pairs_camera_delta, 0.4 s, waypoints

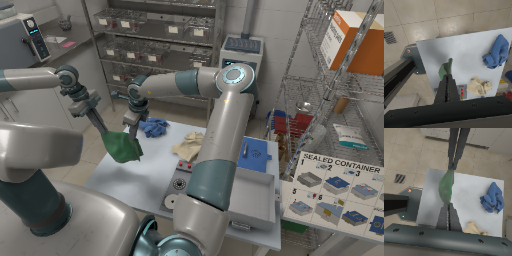R -252 31 920, -29 65 70, 26 -65 71, 4. L -386 9 942, 27 76 59, 26 -65 72, 4. Base. Camera 912, 2 -74 -68

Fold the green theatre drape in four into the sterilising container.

R: position x=+0 y=-3 z=-4 rotation rx=-0.2 ry=-0.2 rz=-0.3 grip=+1 | L: position x=+0 y=-4 z=-3 rotation rx=-0.2 ry=-0.2 rz=-0.1 | base forward=+0 left=+0 turn_left=+0.0
